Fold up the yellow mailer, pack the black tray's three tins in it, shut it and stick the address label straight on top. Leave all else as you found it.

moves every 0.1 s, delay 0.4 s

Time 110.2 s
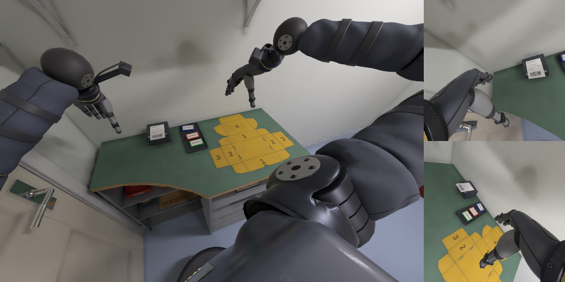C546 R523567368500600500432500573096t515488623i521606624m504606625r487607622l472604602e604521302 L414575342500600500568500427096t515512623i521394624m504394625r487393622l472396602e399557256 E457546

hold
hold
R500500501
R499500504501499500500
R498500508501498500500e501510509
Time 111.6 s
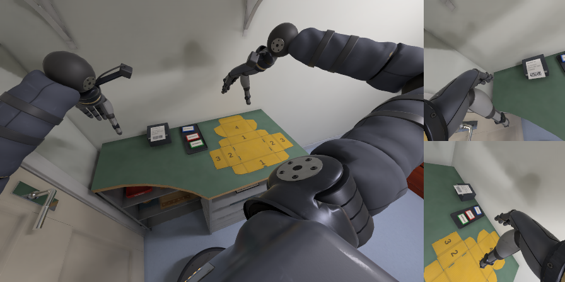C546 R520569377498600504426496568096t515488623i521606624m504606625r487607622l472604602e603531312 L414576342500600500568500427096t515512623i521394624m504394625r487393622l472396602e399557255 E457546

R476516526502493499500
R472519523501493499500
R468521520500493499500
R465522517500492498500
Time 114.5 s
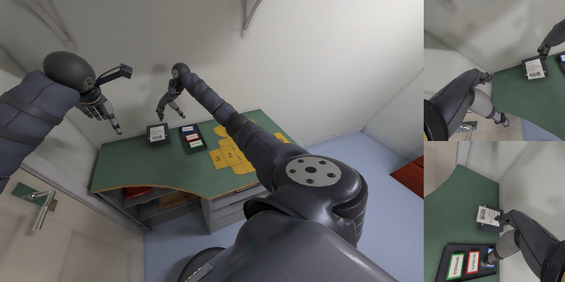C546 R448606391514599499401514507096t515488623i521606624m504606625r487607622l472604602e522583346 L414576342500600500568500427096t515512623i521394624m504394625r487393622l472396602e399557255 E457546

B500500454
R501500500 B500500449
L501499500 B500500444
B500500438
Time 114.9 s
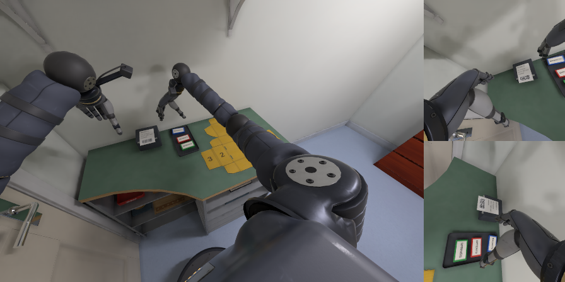C546 R449606391514599499401514507096t515488623i521606624m504606625r487607622l472604602e522584346 L414576342500600500568500427096t515512623i521394624m504394625r487393622l472396602e399557255 E457546

R501499500 B500500434
L501500500 B500500430
R501499500 L501500500 B500500427
B500500424
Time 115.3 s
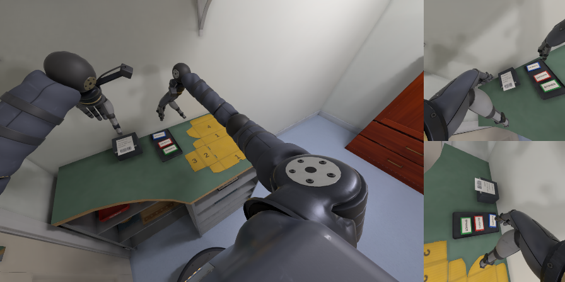C546 R449606391514599499401514507096t515488623i521606624m504606625r487607622l472604602e523584346 L414576342500600500568500427096t515512623i521394624m504394625r487393622l472396602e399557256 E457546

B500500421
B500500418
B500500416
B500500416
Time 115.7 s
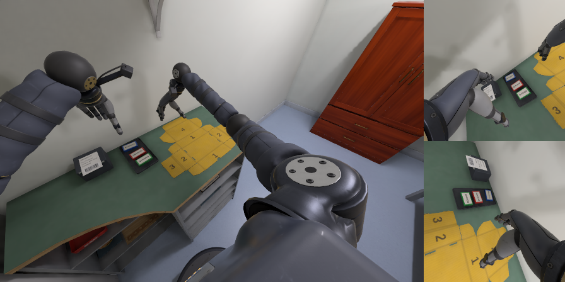C546 R449606391514599499401514507096t515488623i521606624m504606625r487607622l472604602e523584346 L414576342500600500568500427096t515512623i521394624m504394625r487393622l472396602e399557256 E457546

B500500415
B500500414
B500500414
B500500416
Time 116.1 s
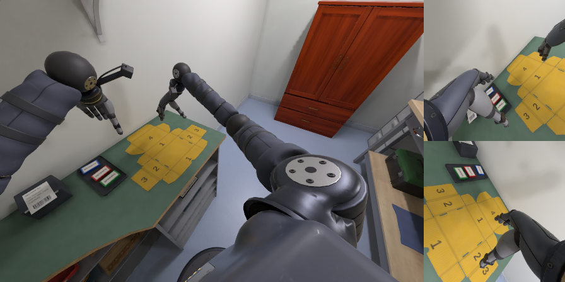C546 R449606391514599499401514507096t515488623i521606624m504606625r487607622l472604602e527584345 L414576342500600500568500427096t515512623i521394624m504394625r487393622l472396602e401557259 E457546

B500500417
B500500419
B500500421
B500500424
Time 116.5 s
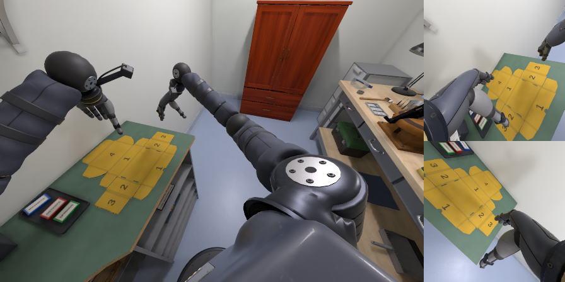C546 R449606391514599499401514507096t515488623i521606624m504606625r487607622l472604602e523584346 L414576342500600500568500427096t515512623i521394624m504394625r487393622l472396602e399557256 E457546

B500500427
B500500431
B500500435
B500500440
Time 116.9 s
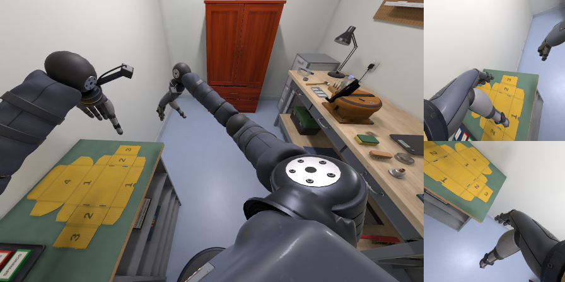C546 R449606391514599499401514507096t515488623i521606624m504606625r487607622l472604602e522584346 L414576342500600500568500427096t515512623i521394624m504394625r487393622l472396602e399557256 E457546

B500500445
R499500499 B500500450
B500500455
L499500499 B500500461
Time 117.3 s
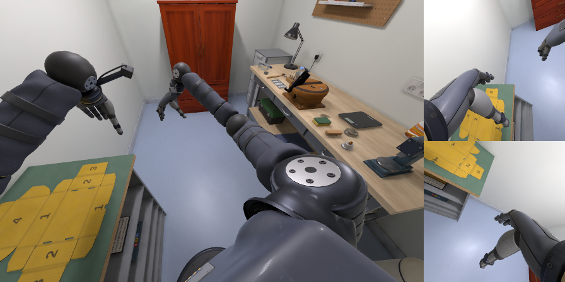C546 R449606391514599499401514507096t515488623i521606624m504606625r487607622l472604602e522584346 L414576342500600500568500427096t515512623i521394624m504394625r487393622l472396602e399557255 E457546

B500500467
R499499499 B500500473
B500500480
L499500499 B500500487
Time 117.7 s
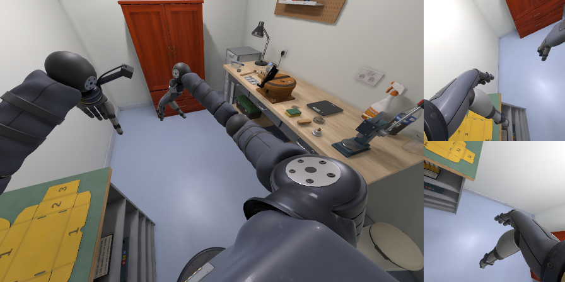C546 R449606391514599499401514507096t515488623i521606624m504606625r487607622l472604602e522584346 L414576342500600500568500427096t515512623i521394624m504394625r487393622l472396602e399557256 E457546

R498500499 L498500498 B500500493
B502500496
B509500494
B519500487
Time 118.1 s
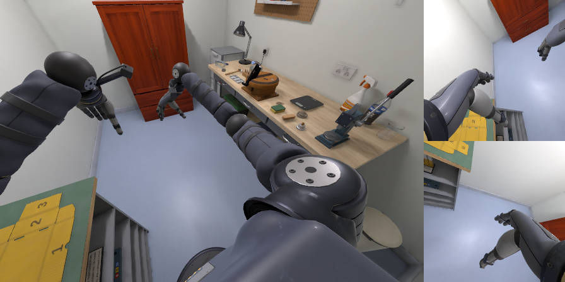C546 R449606391514599499401514507096t515488623i521606624m504606625r487607622l472604602e522584346 L414576342500600500568500427096t515512623i521394624m504394625r487393622l472396602e399557255 E457546

L499501503 B529499480
R499503504499500500500 L499502505 B538499474
B546499469
R500501502 B552498465
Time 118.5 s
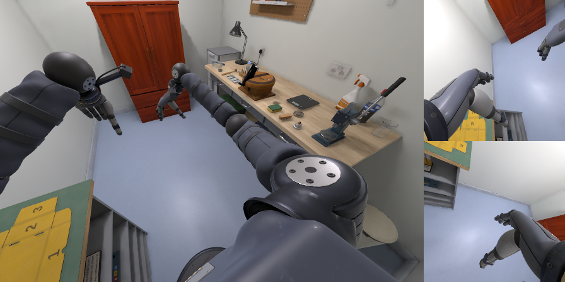C546 R448606391514599500401514507096t515488623i521606624m504606625r487607622l472604602e522584347 L414576342500600500568500427096t515512623i521394624m504394625r487393622l472396602e398557256 E457546

B557498460
R501500501 B561498458
B563497457
L500501502 B564497456
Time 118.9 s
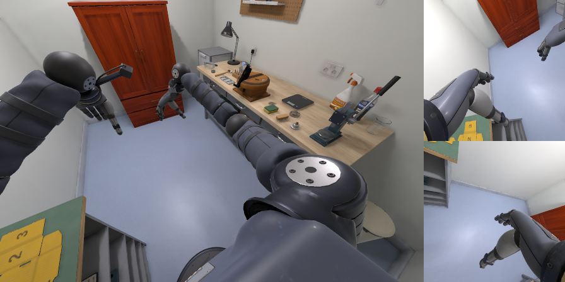C546 R448606391514599499401514507096t515488623i521606624m504606625r487607622l472604602e522584346 L414576342500600500568500427096t515512623i521394624m504394625r487393622l472396602e399557256 E457546

B562497458
B559498460
B555498463
B550498466
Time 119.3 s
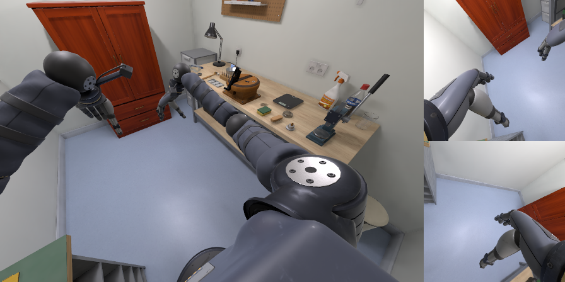C546 R449606391514599499401514507096t515488623i521606624m504606625r487607622l472604602e522584346 L414576342500600500568500427096t515512623i521394624m504394625r487393622l472396602e399557256 E457546

L501499498 B543498470
B534499477
R501499498 B525499485
R500498496 L500498496 B515499491
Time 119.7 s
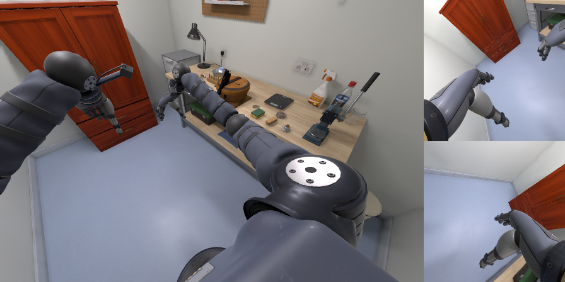C546 R449606391514599499401514507096t515488623i521606624m504606625r487607622l472604602e522583347 L414576342500600500568500427096t515512623i521394624m504394625r487393622l472396602e398557259 E457546

hold
B500500502
B500500508
B500500514
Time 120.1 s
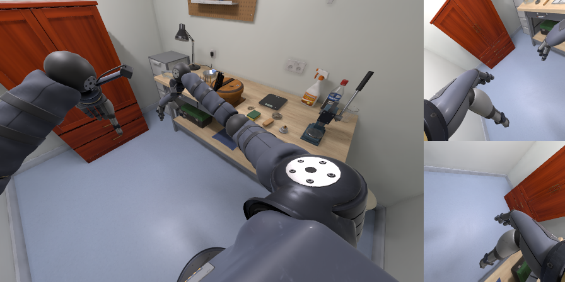C546 R449607391514599499401514507096t515488623i521606624m504606625r487607622l472604602e522583345 L414576342500600500568500427096t515512623i521394624m504394625r487393622l472396602e399557254 E457546

B500500521
L498501500 B500500528
R498499499 B501500534
L499499498 B501500540
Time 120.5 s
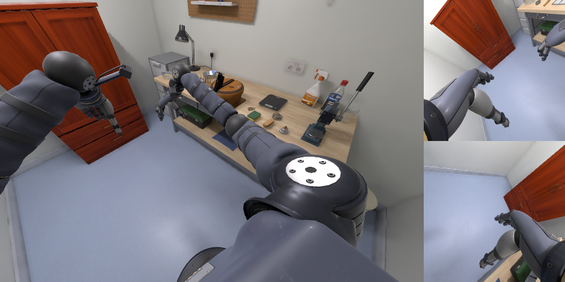C546 R448606391514599499401514507096t515488623i521606624m504606625r487607622l472604602e521584346 L414576342500600500568500427096t515512623i521394624m504394625r487393622l472396602e398557256 E457546

B500500545
B500500550
L500500499 B501500555
R499499499 B501500560
